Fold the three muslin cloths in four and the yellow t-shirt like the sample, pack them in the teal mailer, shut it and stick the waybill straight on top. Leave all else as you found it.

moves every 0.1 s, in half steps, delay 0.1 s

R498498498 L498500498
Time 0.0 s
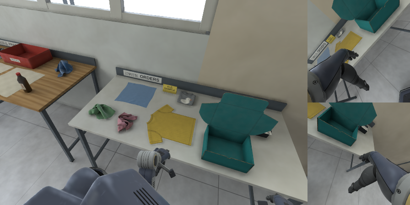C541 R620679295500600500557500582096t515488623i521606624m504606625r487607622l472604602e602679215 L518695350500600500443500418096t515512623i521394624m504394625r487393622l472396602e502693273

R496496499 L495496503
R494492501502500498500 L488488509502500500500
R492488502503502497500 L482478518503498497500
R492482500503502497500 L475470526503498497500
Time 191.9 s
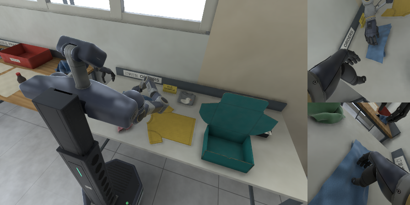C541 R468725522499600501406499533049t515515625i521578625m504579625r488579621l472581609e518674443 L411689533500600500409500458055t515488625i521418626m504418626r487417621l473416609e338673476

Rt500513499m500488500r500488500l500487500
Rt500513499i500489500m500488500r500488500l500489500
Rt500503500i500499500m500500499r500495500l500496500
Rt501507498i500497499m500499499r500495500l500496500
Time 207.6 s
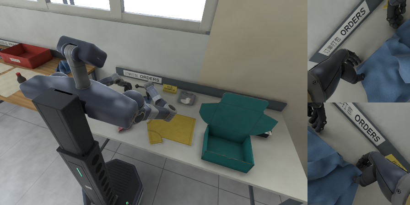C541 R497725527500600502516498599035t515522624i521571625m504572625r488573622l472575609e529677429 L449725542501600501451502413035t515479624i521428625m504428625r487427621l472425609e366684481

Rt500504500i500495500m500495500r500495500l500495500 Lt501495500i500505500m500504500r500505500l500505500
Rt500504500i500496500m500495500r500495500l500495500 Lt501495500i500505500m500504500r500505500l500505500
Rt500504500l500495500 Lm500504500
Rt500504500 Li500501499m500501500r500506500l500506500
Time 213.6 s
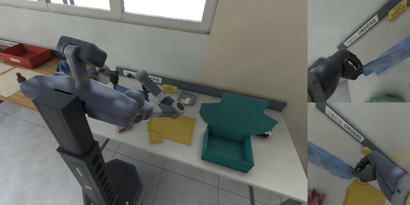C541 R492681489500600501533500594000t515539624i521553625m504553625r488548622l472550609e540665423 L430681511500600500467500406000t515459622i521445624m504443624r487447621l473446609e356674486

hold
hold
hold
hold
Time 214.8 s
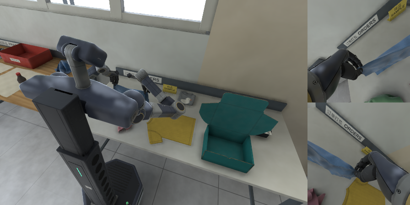C541 R492681489500600500533500594000t515539624i521553625m504553625r488548622l472550609e540665423 L430681511500600500467500406000t515459622i521445624m504443624r487447621l473446609e356674486

R498512500 L500514498
R500522502 L500522500
R500528502 L500528502
R501534504 L503534505
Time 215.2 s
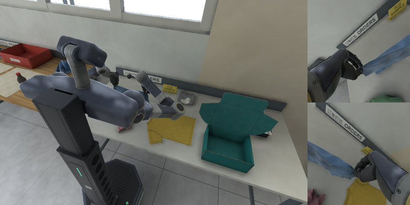C541 R492685490500600500533500594000t515539624i521553625m504553625r488548622l472550609e540668421 L430685511500600500466500406000t515459622i521445624m504443624r487447621l473446609e355677483

R502538508e499514488 L504536507
R505538511498500500500 L505538511498500500500
R505536515494500501500 L505536515496500501500
R506534519494500501500 L506534519494500501500
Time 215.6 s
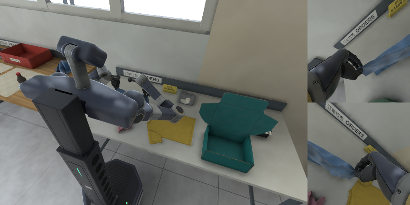C541 R492693492499600499533501594000t515539624i521553625m504553625r488548622l472550609e539671420 L431693514500600499466499406000t515459622i521445624m504443624r487447621l473446609e355681480

R507534523495500503500 L507534521492500502500e504498501
R508532525493500504500 L509532525495500503500
R508530527492500502500 L510530526495500503500
R510530526494500501500 L510530526494500501500
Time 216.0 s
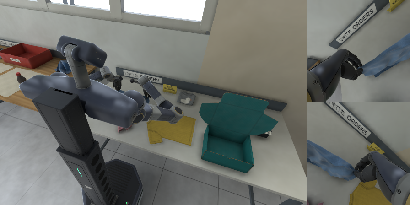C541 R494701498497600493533508594000t515539624i521553625m504553625r488548622l472550609e537673421 L433701519497600494467493406000t515459622i521445624m504443624r487447621l473446609e356681481

R510530526494500501500 L510530526494500501500
R510528526495500503500 L510528528492500502500
R510528528493500504500 L508526529492500502500
R508528529493500504500e491492523 L508526529492500502500
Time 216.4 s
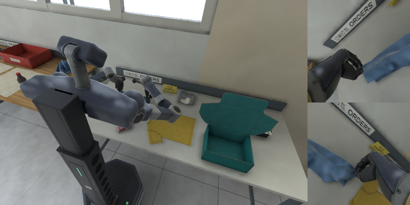C541 R496707503496599489533512594000t515539624i521553625m504553625r488548622l472550609e536674423 L435707524496599488467488407000t515459622i521445624m504443624r487447621l473446609e359681482

R511526530492500502500 L510528528493500504500
R511524530492500502500 L511526530495500503500
R511524530495500503500 L511524530494500501500
R511522530495500503500 L511522532492500502500
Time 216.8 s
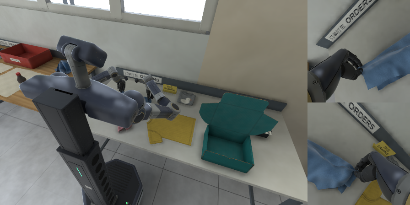C541 R499714511493598481532520593000t515539624i521553625m504553625r488548622l472550609e533672429 L438714532493598482467480408000t515459622i521445624m504443624r487447621l473446609e364680485

R511522532492500502500 L511522532493500504500
R512522534490500502500 L511522532491500504500
R511522532491500504500 L511522532490500502500e533478519
R511518530491502504500 L511518530490500502500
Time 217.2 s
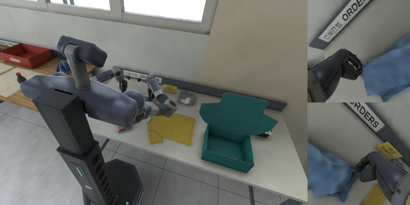C541 R501718517491596475531526591000t515539624i521553625m504553625r488548622l472550609e530671434 L440718538491596475467474409000t515459622i521445624m504443624r487447621l473446609e369677487

R510514526492502502500 L508514527493500504500
R506508519494500501500 L506510519495500503500
R505506511496500501500 L505506511496500501500
R501502504
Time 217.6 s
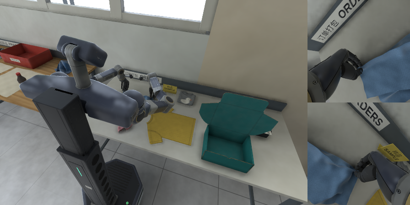C541 R503722523489594469531533589000t515539624i521553625m504553625r488548622l472550609e525669440 L442722544488594469468467411000t515459622i521445624m504443624r487447621l473446609e376673490

L500498500
hold
R500498498
hold
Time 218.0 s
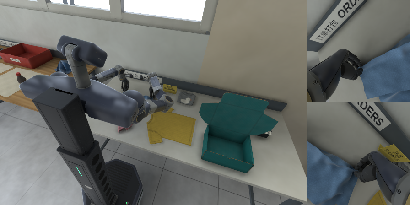C541 R503722524489594468531534589000t515539624i521553625m504553625r488548622l472550609e524668441 L442722545489594468468466412000t515459622i521445624m504443624r487447621l473446609e377673491

hold
hold
L498500498
hold
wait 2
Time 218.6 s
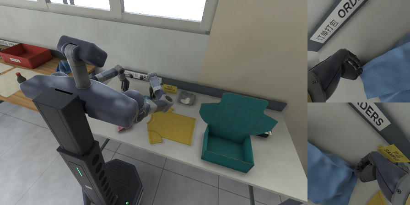C541 R503722524489594468531534589000t515539624i521553625m504553625r488548622l472550609e524668441 L442722545489594468468466412000t515459622i521445624m504443624r487447621l473446609e377673491

hold
Rt500504499i500498500m500501500r499503500l499502501 Lt501500500i499500500m500498500r500498501l499497500
R500498498t500492501i500510501m500512501r499510501l497511502 L500496498t500511502i500490502m500490501r500488501l499491501
Rt500478501i500524501m500521501r499527501l498525501 Lt500522502i500479501m500484501r500477501l499479501
Rt500473501i500527500m500525500r500531501l500527500 Lt499525502i500482501m500481501r501481500l500477500
Rr501522499 Li500484500m500486500r501489499l500486500
Ri500509499m500510499r501511498l501510499 Lr500492499l501491499
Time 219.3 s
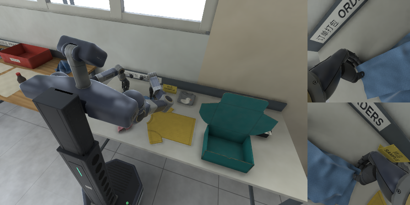C541 R503722524489594468531534589036t515522625i521573626m504572626r486571623l470572611e524668441 L442722545489594468468466412033t515477625i521429626m504429625r487428623l471428611e377673491

R500498498l502506498
hold
Rl501503499
hold
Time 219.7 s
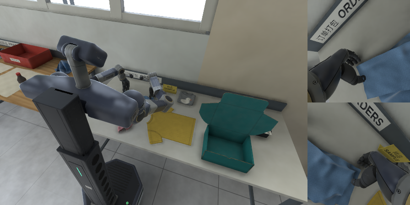C541 R503722524489594468531534589055t515511625i521582625m504582625r487582621l473583609e524668441 L442722545489594468468466412050t515486625i521421626m504421625r487421622l472419610e377673491

R500498498
R500496500 L500496498
R500494500 L500494498
R500494498 L500494500
R500494498 L500494500
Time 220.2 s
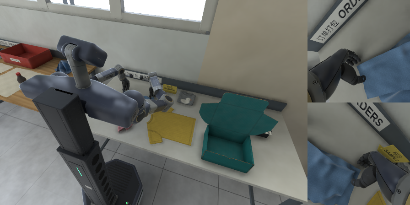C541 R503722524489594468531534589055t515511625i521582625m504582625r487582621l472584609e524668441 L442722545489594468468466412050t515486625i521421626m504421625r487420622l472419610e377673491

R500494500 L500494500
hold
R500496498 L498496498
R500496498
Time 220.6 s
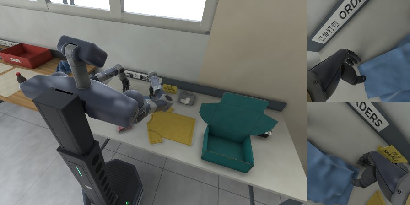C541 R504721524489594468531534589055t515511625i521582625m504582625r487582621l472584609e524667441 L443721546489594468468466412050t515486625i521421626m504421625r487420622l472419610e377672491

hold
hold
R500492500502498500500 L500492500502500500500
R503484503506498499500 L501482504506502499500
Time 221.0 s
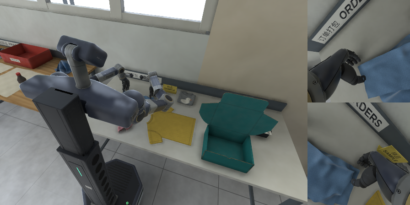C541 R504720525489594468531533589055t515511625i521582625m504582625r487582621l472584609e524667441 L442720546489594468468467411050t515486625i521421626m504421625r487420622l472419610e377672491

R507472505510496498500 L499472506509504496500
R509466504512494497500e517486492 L500466508511504495500
R507462503513494495500 L499462506515506495500
R506460501515492495500 L497460503515508495500
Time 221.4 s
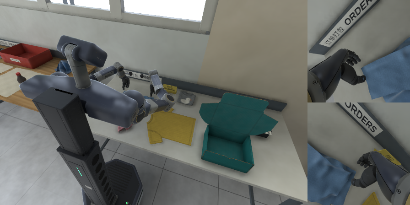C541 R505715526492596475529526592055t515511625i521582625m504582625r487582621l472584609e527666440 L443714548491597476465474410050t515486625i521421626m504421625r487420622l472419610e375671491

R503462497514486497500 L496464499511514494500
R500466492510482500500 L496466499507518494500
R497470488508480500500 L495470495507520494500e482492502
R499470484506480501500 L494470493507520494500
